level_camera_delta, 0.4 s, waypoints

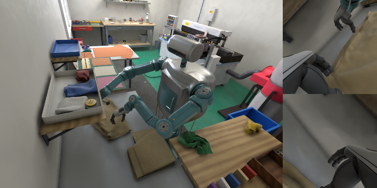R -365 793 767, -27 96 -11, -78 -29 -55, 69, tips 15 5 125, 21 89 125, 4 89 125. L -115 764 679, -7 100 -2, 93 7 36, 45, tips 15 -17 124, 21 -77 126, 4 -77 126. Base. Camera 860, 4 59 80, 100 -7 0

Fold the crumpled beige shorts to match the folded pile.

R521519493516485489501t500499500i500500500m500500500 L500510634500522500499t500500500i500500500m500500500 B500500500
